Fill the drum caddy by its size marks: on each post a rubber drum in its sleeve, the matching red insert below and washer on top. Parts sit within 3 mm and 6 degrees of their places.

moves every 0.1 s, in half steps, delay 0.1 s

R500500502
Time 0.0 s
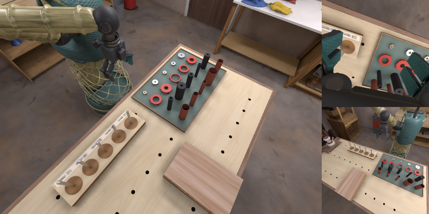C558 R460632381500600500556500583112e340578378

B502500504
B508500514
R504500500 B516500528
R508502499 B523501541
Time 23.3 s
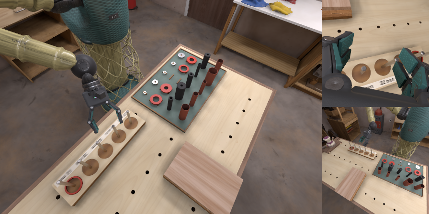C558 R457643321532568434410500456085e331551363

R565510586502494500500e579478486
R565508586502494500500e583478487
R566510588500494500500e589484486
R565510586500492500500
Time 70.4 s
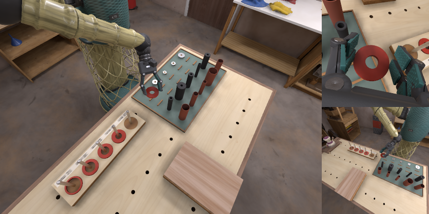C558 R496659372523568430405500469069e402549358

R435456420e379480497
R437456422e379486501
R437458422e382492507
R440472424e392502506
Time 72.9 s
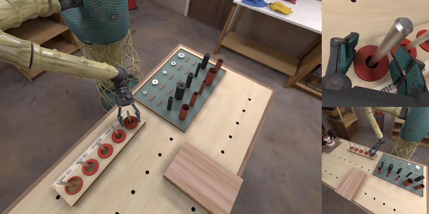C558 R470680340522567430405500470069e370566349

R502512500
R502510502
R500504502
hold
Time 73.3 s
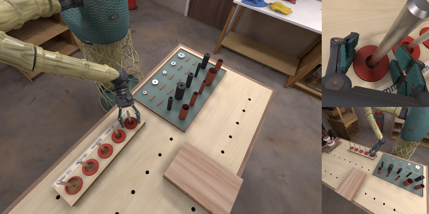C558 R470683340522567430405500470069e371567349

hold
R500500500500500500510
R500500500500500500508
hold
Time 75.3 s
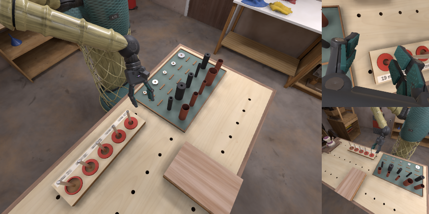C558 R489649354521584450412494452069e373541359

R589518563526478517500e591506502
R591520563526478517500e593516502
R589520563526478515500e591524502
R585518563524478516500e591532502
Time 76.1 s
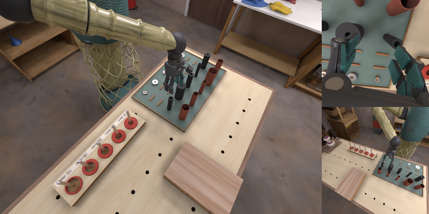C558 R528657382506599490434497425069e415550361

R548510535513488509500e553534508
R529506523509492505500
R513502511
hold
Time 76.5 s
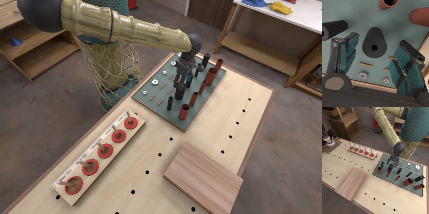C558 R537659389500600499441500419069e428558363

R500500500
hold
R500502500
R500510500
R500522500
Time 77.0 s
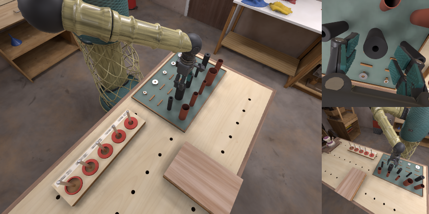C558 R537659389501600499441500419069e428558363

R500536500
R500544500
R500536500502500500500e505524493
R500522500e503520494
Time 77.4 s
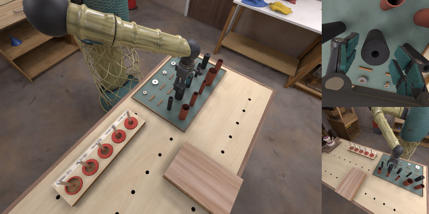C558 R537667388501600499441500419069e430561363

R498510500
hold
R502500502
R502500500500500500470
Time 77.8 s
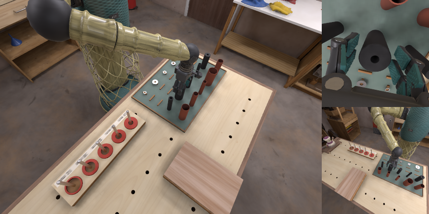C558 R537670388501600500441501419069e430564362

R500500500
hold
hold
R500498500
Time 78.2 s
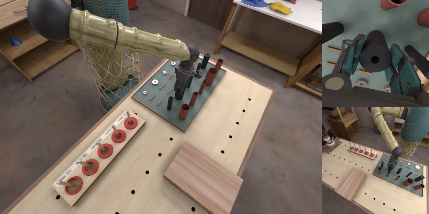C558 R537670388501600500441501419048e430564362

R500490500
R500478500
R500462502
R500452502
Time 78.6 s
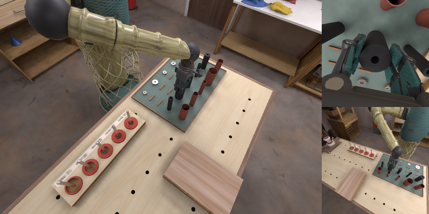C558 R537667388501600500441501419048e430562362

R500458502e492484503
R502472502e496494500
R500488500
hold
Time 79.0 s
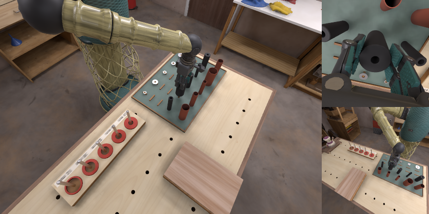C558 R537660389501600500441500419048e428559363

hold
hold
R500486500498502500500
R500468498500504500500
R493442495500506500500
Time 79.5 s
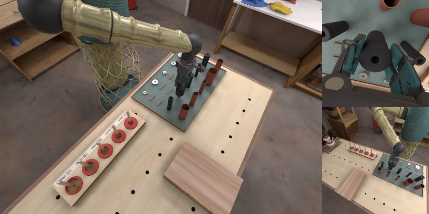C558 R537659388501600500440500420048e428558363

R485424488500510500500e470464501
R471416473500514500500e453464497
R457418458500514500500e439464492
R442432444500516502500e426470488
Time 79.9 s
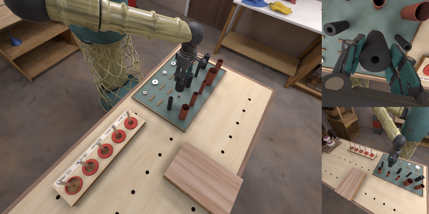C558 R534644385501600500434500425048e421550363

R433448435500516502500
R428466429502516500500
R426478427500514500500e416496483
R426488425500512500500e420504482
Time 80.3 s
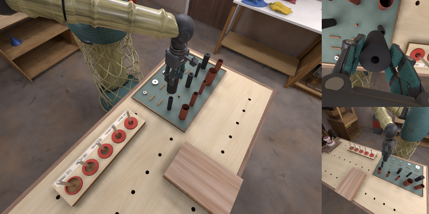C558 R520632371501600500426501433048e403545360

R426492425500512502500e422508484
R424494426500512502500
R422496426500512500500
R424494426500512500500e425510492
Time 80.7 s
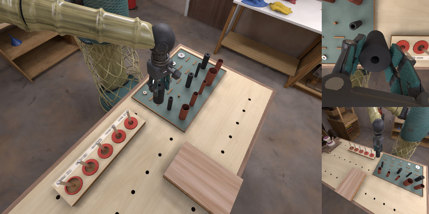C558 R503630354501600500420501440048e385546357

R426494427498512500500e429514494
R426496427498512502500e431514497
R426494427500512502500e436514499
R426492427500512500500e438512501
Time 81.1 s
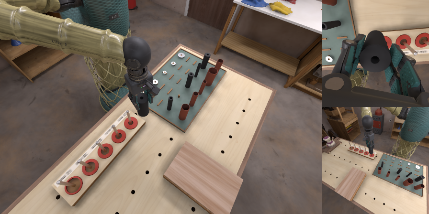C558 R486630338501600500415501448048e368549355

R426494427500512500500e440516500
R426496427500512500500
R426494425498512500500
R426494427498512502500
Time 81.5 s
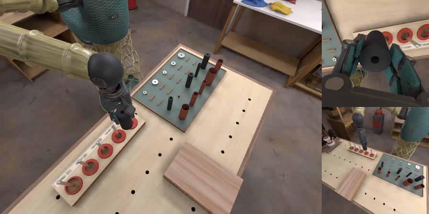C558 R469629321502600501410502456048e355553355

R426492427500512502500e454520503
R426494427500512500500
R424496428500512500500
R426494425498512500500
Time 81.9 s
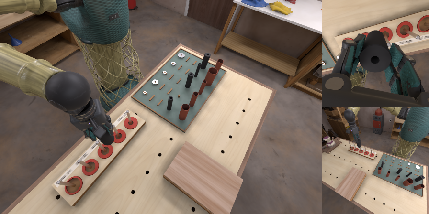C558 R452628304501600501406502465048e344557356

R426492427498512500500e470516503
R428492429498510502500e476520501
R426494427500512502500
R428494427500512500500
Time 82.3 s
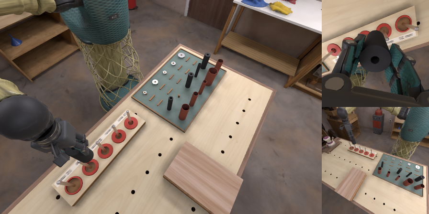C558 R435627287501600501404501473048e337560357

R428494429498512500500
R438496442498510500500
R453500455498508500500e494514497
R473508471498506502500
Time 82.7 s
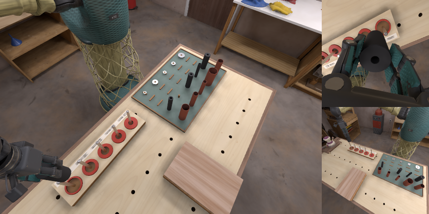C558 R419627272502600501402502482048e334562357

R489514487498504502500
R498510498498502500500
R500502504
R502496504
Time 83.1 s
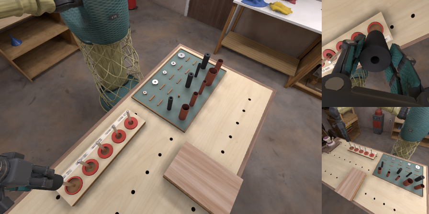C558 R415630267501600500401501485048e334565357

hold
R502498502
hold
hold
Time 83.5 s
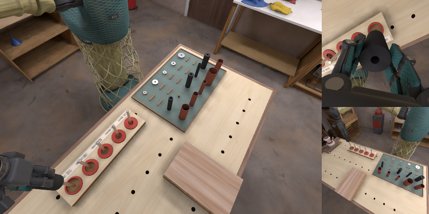C558 R415630267501600500401501485048e334565357

hold
R502494504
R503494506
hold
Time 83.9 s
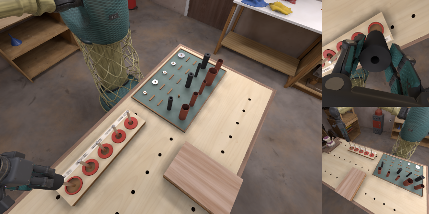C558 R415630268501600500401501485048e334565357

hold
hold
R500504502
R502510500
R502514500
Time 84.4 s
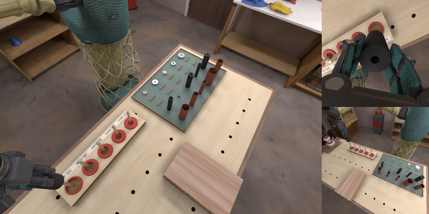C558 R415630268501600500401501485048e333565357

R502514502
R500522504
R500536504500500500500
R500558502
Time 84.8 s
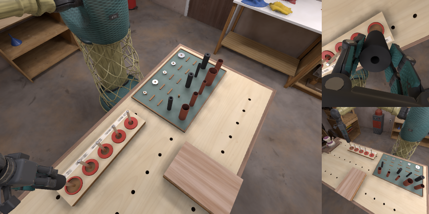C558 R415635268501600500401501485048e334566356

R502574502e501530492
R502584502e503536490
R500584502
R500572502
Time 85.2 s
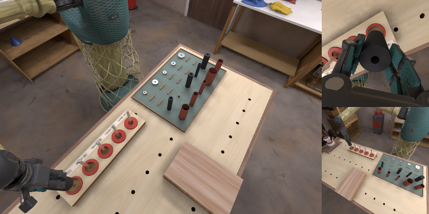C558 R415651267501600500401501485048e334572355

R502556504
R500538504
R500522502
R500508502
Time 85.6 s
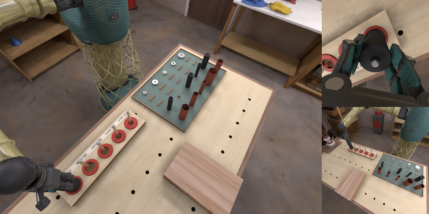C558 R415665268501600500401501485048e336576353

hold
hold
R500500502500500500510
hold
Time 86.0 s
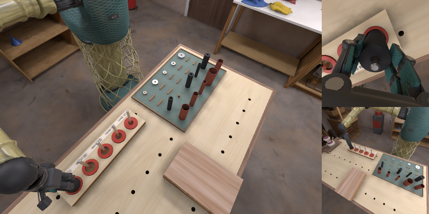C558 R415666268501600500401501485048e336576353

hold
hold
R502490502
R502478502
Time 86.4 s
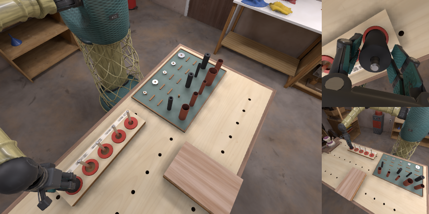C558 R415666268501600500401501485058e336576353

R500454502e494490503
R500428502e491482507
R514424515500498500500e495472509
R538438540500494500500e499474506
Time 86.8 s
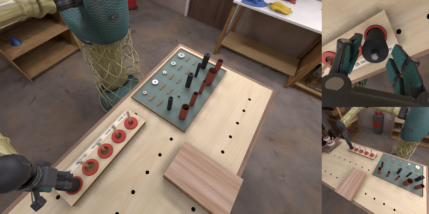C558 R415657268501600500401501485058e334573354

R559464564500492502497e502480504
R568486575500490502500e508484501
R573498581502490500500e512484501
R573502583502490500500e518486498
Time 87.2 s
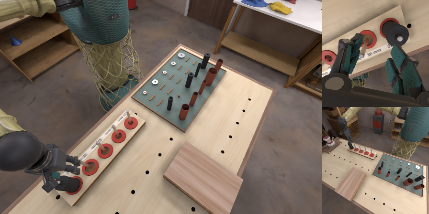C558 R426648280501600499402500479055e334568355

R575502582502490500500e522486498
R575500582502492500500e528486495
R575500582500492500500e532484495
R579500584500490500500e538484494
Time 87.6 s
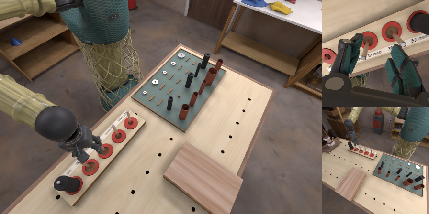C558 R442648298500600500404500473055e339565355

R577500582502490498500
R575500580502490498500
R575500580502490500500e550484495
R575500582500490500500e556486494
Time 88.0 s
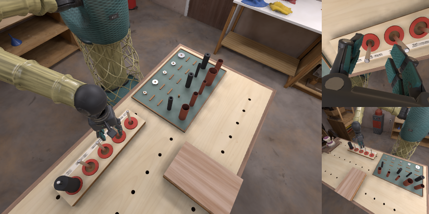C558 R459649316501600499406501465055e349561354

R575502582500490500500e558484496
R575502582502490500500e562482497
R575502582502490500500e564486497
R575502582500490500500e566488499
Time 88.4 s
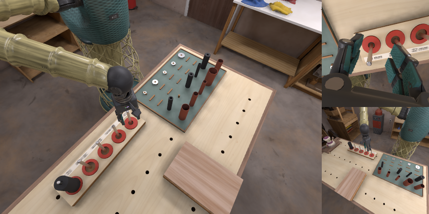C558 R476649334500600500409500458055e362557353

R573500581500492498500e569486503
R573500581500492498500e571486504
R575500580500490500500e577488506
R575500580502490500500e579490508
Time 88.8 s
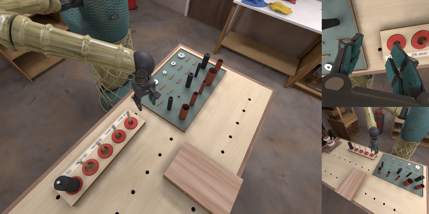C558 R492650352500600499412500452055e378554353

R575502580502490500500e577492510
R573502581500490498500e580494514
R573500581500490498500e580494518
R573500581500490500500e585496521
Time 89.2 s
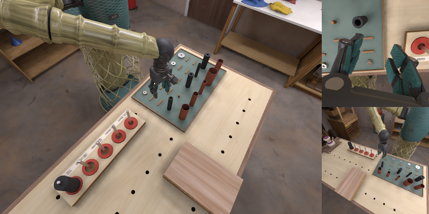C558 R509650370500600499416500445055e396551356

R575502582500492500500e585498523
R575502582502492500500e585500525
R573500581502490498500e584500529
R573500579500490498500e582500533
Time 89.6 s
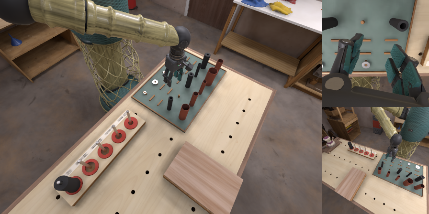C558 R525650388500600500420500440055e416551361

R573502581500490500500e582506535
R573502581500490500500e582508537
R573502581500490498500e581508542
R573500581500492498500e579510546
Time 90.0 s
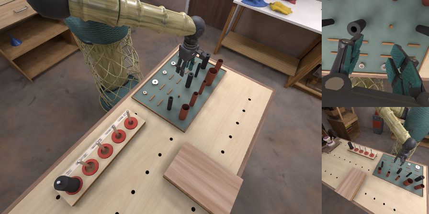C558 R542651406499600500425499434055e435552369

R573500581500492498500e578512548
R575502580500490498500e578514552
R575502580500490498500e576516554
R573502581500490500500e575518558
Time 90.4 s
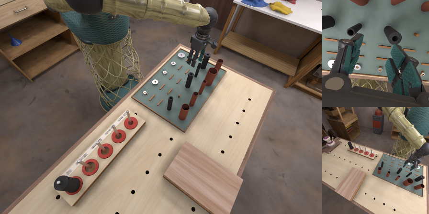C558 R558651424500600499430500429055e453554381

R573502581500490500500e573520563
R575502582500490498500e571524565
R568510575500490498500
R559526564500490498500
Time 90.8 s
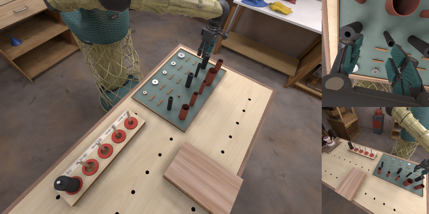C558 R575651442500600499436499423055e470559395

R541534546500492498500
R520534520
R504522504500498498500
hold
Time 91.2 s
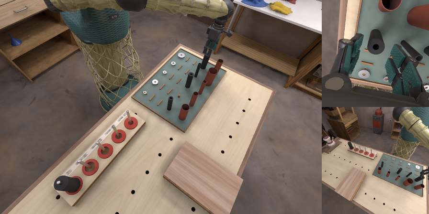C558 R584658452500600499440499420055e480565405

hold
R500500500
hold
hold
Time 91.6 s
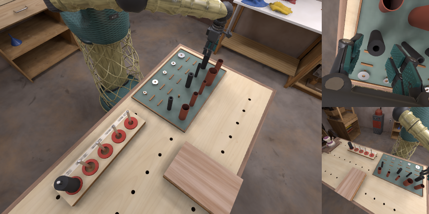C558 R584659452500600499441500420055e480565405

hold
R500502496
R499502494
hold
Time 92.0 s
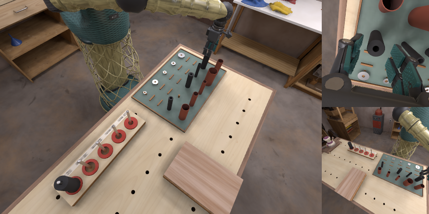C558 R584659452500600499441500420055e480566404

hold
hold
R498510502e502512496
R498522504
